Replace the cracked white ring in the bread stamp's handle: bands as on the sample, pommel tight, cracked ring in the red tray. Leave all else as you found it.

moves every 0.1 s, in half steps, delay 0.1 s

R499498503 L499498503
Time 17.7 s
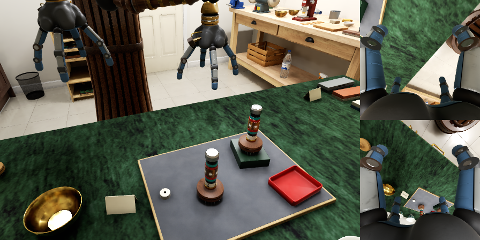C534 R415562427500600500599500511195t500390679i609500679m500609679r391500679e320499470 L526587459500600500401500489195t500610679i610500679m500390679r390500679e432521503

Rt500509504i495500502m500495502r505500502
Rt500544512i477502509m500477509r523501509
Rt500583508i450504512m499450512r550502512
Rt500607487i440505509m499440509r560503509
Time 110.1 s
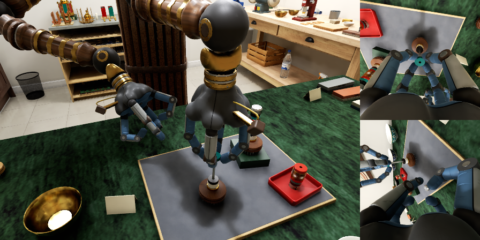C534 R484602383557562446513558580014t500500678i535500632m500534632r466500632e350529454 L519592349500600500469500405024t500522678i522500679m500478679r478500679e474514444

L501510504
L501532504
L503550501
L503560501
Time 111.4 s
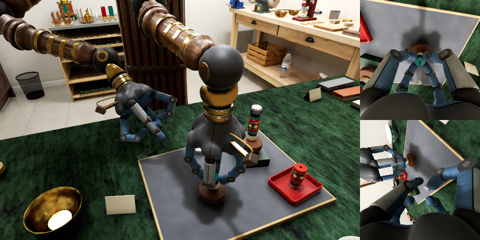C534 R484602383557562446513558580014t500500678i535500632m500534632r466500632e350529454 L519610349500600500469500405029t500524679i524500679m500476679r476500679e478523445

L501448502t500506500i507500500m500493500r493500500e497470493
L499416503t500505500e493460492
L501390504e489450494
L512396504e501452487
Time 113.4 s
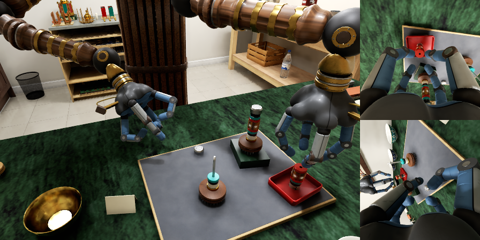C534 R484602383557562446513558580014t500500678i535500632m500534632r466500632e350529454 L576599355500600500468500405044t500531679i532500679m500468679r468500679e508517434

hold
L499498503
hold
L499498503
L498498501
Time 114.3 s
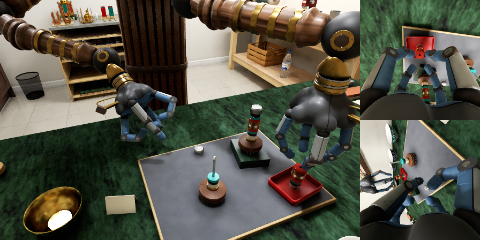C534 R484602383557562446513558580014t500500678i535500632m500534632r466500632e350529454 L576599355500600500469500405044t500531679i532500679m500468679r468500679e508518434

L500540504t500497499i495500498m500505498r505500498e520516501
L500546504t500498500i498500500m500502500r502500500e523516500
L501536502t500499500i499500500m500501500r501500500
L499520503t500497498i495500498m500505498r505500498
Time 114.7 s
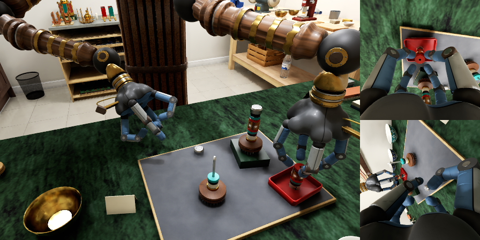C534 R484602383557562446513558580014t500500678i535500632m500534632r466500632e350529454 L576609355500600500468500405039t500529678i530500678m500470678r471500678e511521435

Lt500501500i500500501m500499500r500499500
Lt500498500i497500499m500503499r503500499
Lt500501502i501500502m500498502r498500502
Lt500495501i495500501m500505502r504500502
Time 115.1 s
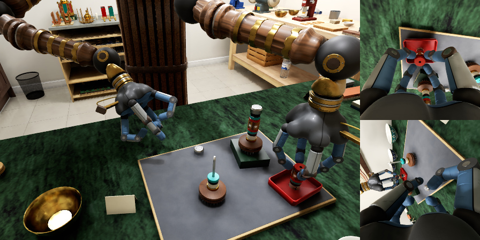C534 R484602383557562446513558580014t500500678i535500632m500534632r466500632e350529454 L576609355500600500468500405036t500528678i527500678m500472677r473500677e510522435

Lt500490501i490500501m500509501r509500501
Lt500498499i498500499m500502499r502500499
Lt500496497i493500496m500506496r507500496
Lt500496497i493500496m500507496r507500496
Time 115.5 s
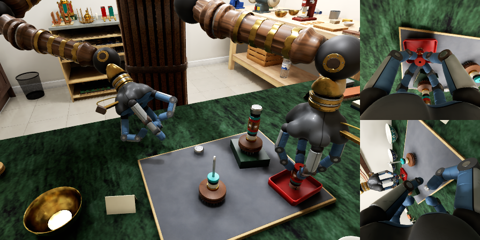C534 R484602383557562446513558580014t500500678i535500632m500534632r466500632e350529454 L576609355500600500468500405028t500524679i524500679m500476679r476500679e510522435

Lm500506497
L499496503m500505498
L499492503
L499488503
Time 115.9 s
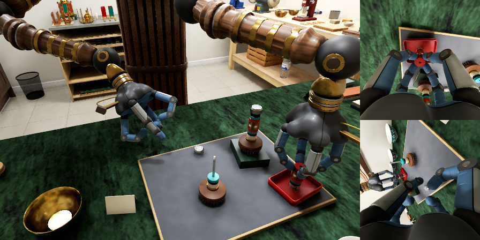C534 R484602383557562446513558580014t500500678i535500632m500534632r466500632e350529454 L576609355500600500469500405026t500523678i523500678m500477678r477500678e510522435

L499480503i494500497
L499462503
L494442502
L477422502
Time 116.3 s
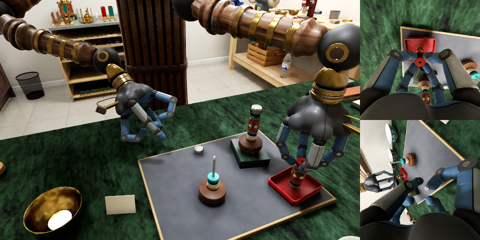C534 R485602383557562446513558580014t500500678i535500632m500534632r466500632e350529454 L576603355500600500468500405026t500523678i523500678m500477678r477500678e509520435

L459412499e466458496
L434422496e456460498
L414442495e448474505
L401464493e444486511
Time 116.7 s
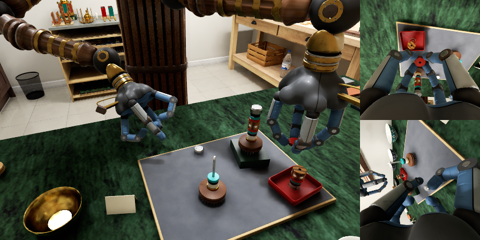C534 R484602383557562446513558580014t500500678i535500632m500534632r466500632e350529454 L565586354500600499469499405026t500523678i523500678m500477678r477500678e499512434

L396480493e446492515
L394492492e452498514
L394498492e453502518
L396500493e459500516
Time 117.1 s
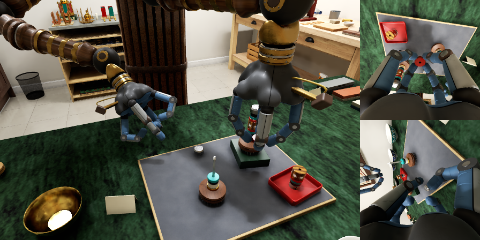C534 R484602383557562446513558580014t500500678i535500632m500534632r466500632e350529454 L541583351500600500469500405026t500523678i523500678m500477678r477500678e484509438

L401498493e465496514
L419498495
L443500496
L472500500
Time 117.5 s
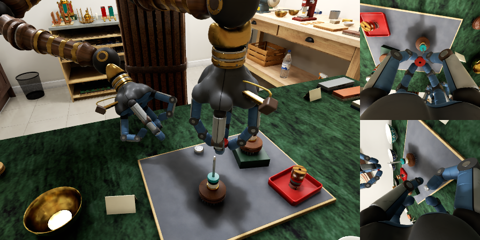C534 R484602383557562446513558580014t500500678i535500632m500534632r466500632e350529454 L521583350501600500469500405026t500523678i523500678m500477678r477500678e473509443

hold
hold
hold
hold
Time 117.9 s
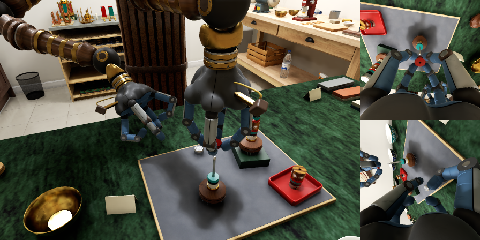C534 R484602383557562446513558580014t500500678i535500632m500534632r466500632e350529454 L519583349500600500468500405026t500523678i523500678m500477678r477500678e472509444

hold
L503496503
hold
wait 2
L503516503
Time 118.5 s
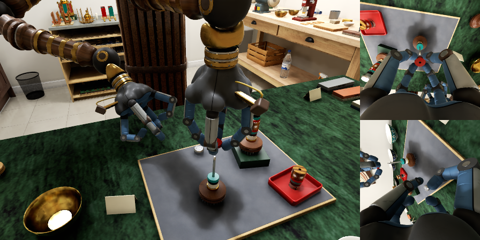C534 R484602383557562446513558580014t500500678i535500632m500534632r466500632e350529454 L519583349500600500469500405026t500523678i523500678m500477678r477500678e472509443

L503532503
L501536502
L501530502
L501524504
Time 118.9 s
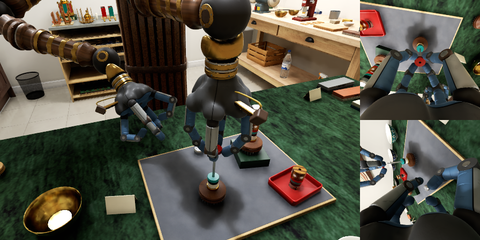C534 R484602383557562446513558580014t500500678i535500632m500534632r466500632e350529454 L520588349500600500469500405026t500523678i523500678m500477678r477500678e473512444

L501518504
Lt500496498m500504499r506501497
hold
hold
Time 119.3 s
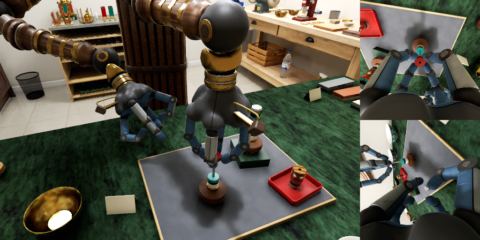C534 R484602383557562446513558580014t500500678i535500632m500534632r466500632e350529454 L520593349500600500469500405026t500523678i523500678m500477678r477500678e474515444

L501520502
L501540502e519516495
L501552504e520520496
L501552504
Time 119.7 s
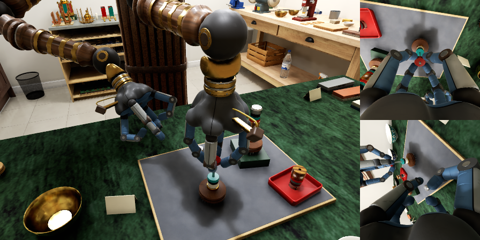C534 R484602383557562446513558580014t500500678i535500632m500534632r466500632e350529454 L519597349500600500469500405026t500523678i523500678m500476679r477500678e475516444

L501548504
L501536504t500497498i495500497m500504498r504500498
L503518503t500499499i498500499m500501499r501500499
Lt500501500i501500500m500499500r499500500
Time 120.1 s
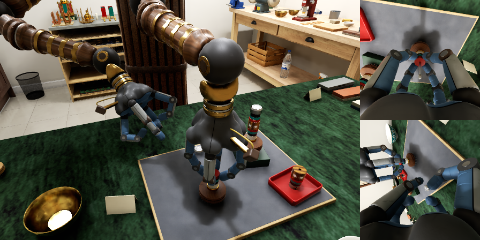C534 R484602383557562446513558580014t500500678i535500632m500534632r466500632e350529454 L520608349500600500469500405026t500523678i523500678m500476679r477500678e477521444

Lt500501500i502500500m500498500r499500500
Lt500502500i502500500m500498500r498500500
Lt500503500i503500500m500497500r498500500
L501492502500498500500r497500500
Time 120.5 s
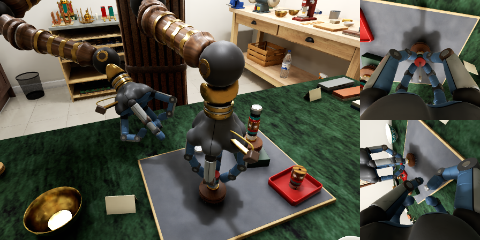C534 R484602383557562446513558580014t500500678i535500632m500534632r466500632e350529454 L520609349500600500469500405030t500524678i524500678m500475678r475500678e477522444

L499462503t500505500i506500500m500494500r495500500
L500428504t500505500r495500500
L501402504t500504501i504500501e492452490
L510396503r498500501e499446486
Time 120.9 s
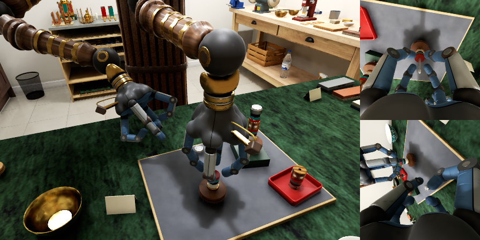C534 R484602383557562446513558580014t500500678i535500632m500534632r466500632e350529454 L519601349500600500469500405040t500530678i529500678m500470678r471500678e475519444

L541418506e517460483
L576450509e542478475
L609476511e562492472
L628492515e576500468
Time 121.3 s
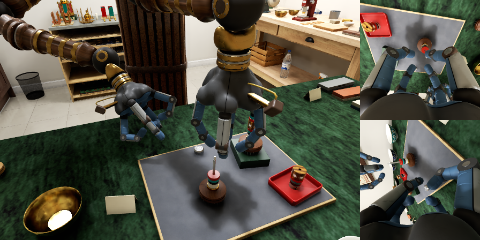C534 R484602383558561446513558580014t500500678i535500632m500534632r466500632e350529454 L528583350500600500469500405044t500532679i531500679m500468678r468500679e476510442

L634500514500502500500e585502469
L632500515e590504472
L629506517e593504475
L620518516e595508478
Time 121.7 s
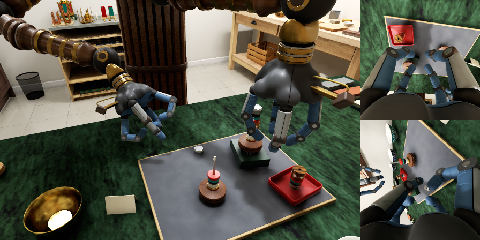C534 R484602383557562446513558580014t500500678i535500632m500534632r466500632e350529454 L557583353500600500468500405044t500532679i531500679m500468678r468500679e492509436

L585540510
L545564506
L517572504
L501566504
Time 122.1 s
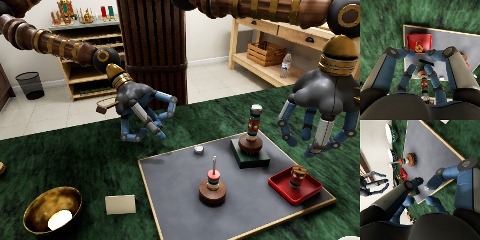C534 R485602383557562446513558580014t500500678i535500632m500534632r466500632e350529454 L576592355500600500468500405044t500532679i531500679m500468678r468500679e507513434

L497538503
L497510503
hold
hold
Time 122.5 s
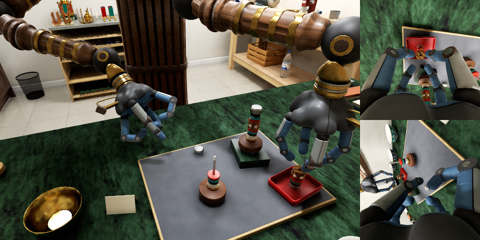C534 R484602383557562446513558580014t500500678i535500632m500534632r466500632e350529454 L577601355500600500468500405044t500532679i531500679m500468678r468500679e509519435

hold
hold
L499498503
L497498503
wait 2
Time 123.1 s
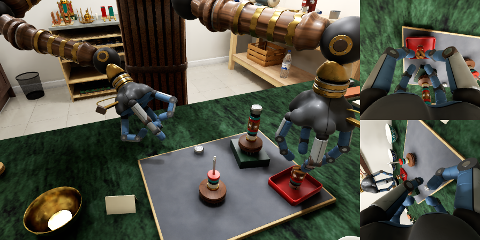C534 R484602383557562446513558580014t500500678i535500632m500534632r466500632e350529454 L576601355500600500468500405044t500532679i531500679m500468678r468500679e508519435

hold
L499522503t500499499i498500499r502500499
L499546503t500496498i493500497m500505498r507500497e524516501
L499552503t500499500i499500500m500501500r502500500
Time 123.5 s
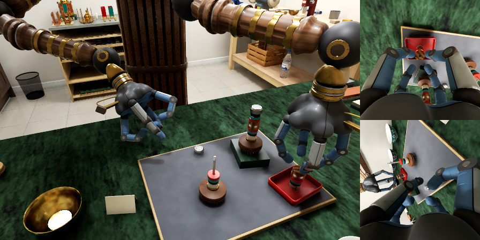C534 R484602383557562446513558580014t500500678i535500632m500534632r466500632e350529454 L576605355500600500469500405043t500531678i530500679m500468678r469500679e509520435

L498540501i499500500m500501500r501500500
L500524504t500497499i495500498m500505498r504500498
Lt500500501i501500501m500500501r499500501
hold
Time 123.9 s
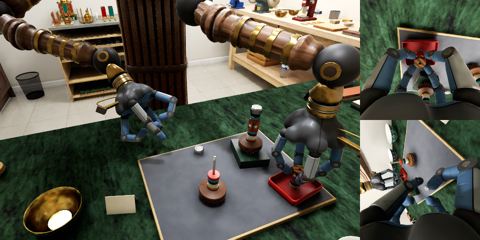C534 R485602383557562446513558580014t500500678i535500632m500534632r466500632e350529454 L576613355500600500468500405036t500528678i526500677m500472677r474500677e511523436

Lt500500501i501500502m500499502r499500502
Lt500493500i493500501m500506501r506500501
Lt500488500i489500500m500512500r511500500
Lt500496499i495500498m500505498r505500498
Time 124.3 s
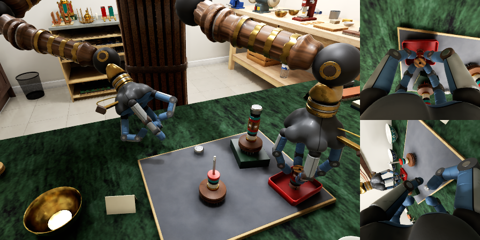C534 R484602383557562446513558580014t500500678i535500632m500534632r466500632e350529454 L576613355500600500468500405032t500525679i525500680m500474680r474500680e511523436

Lt500496497i492500495m500507496r508500495
Lm500507495
Li493500496m500506497
L499494503
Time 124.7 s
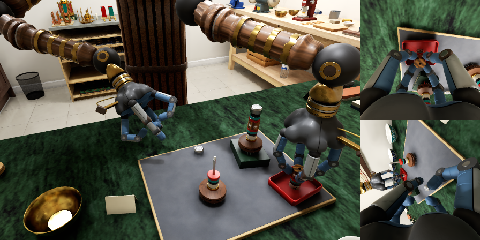C534 R484602383557562446513558580014t500500678i535500632m500534632r466500632e350529454 L576613355500600500468500405028t500524679i523500679m500476679r476500679e511523436

L499490503
L499488503
L499482503
L499466503
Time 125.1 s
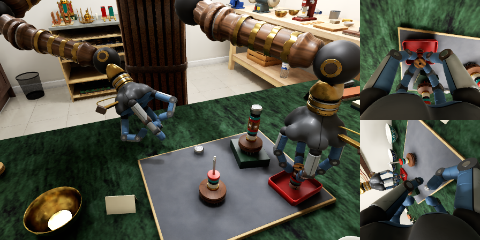C534 R484602383557562446513558580014t500500678i535500632m500534632r466500632e350529454 L576611355500600500468500405028t500523679i524500679m500476679r476500679e511523436

L497446503
L490426502
L479410502e479458491
L463408499e473454491
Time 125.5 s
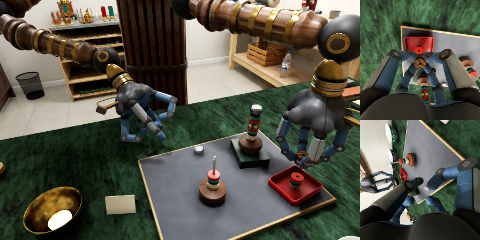C534 R485602383557562446513558580014t500500678i535500632m500534632r466500632e350529454 L575598355500600499468500405028t500523679i524500679m500476679r476500679e507519435

L445418498e464460497
L428436496
L416454494
L407472493r507501497
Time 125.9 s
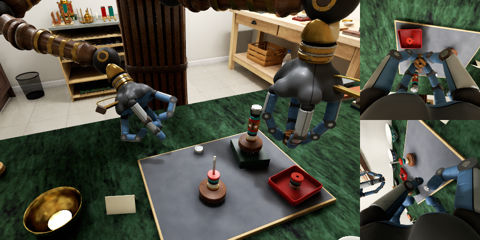C534 R484602383557562446513558580014t500500678i535500632m500534632r466500632e350529454 L561582354500600499469500405028t500523679i524500679m500476679r476500679e496510435

L403488493e455492511
L403496495e458494512
L403498495e460498513
L403500495e463500514
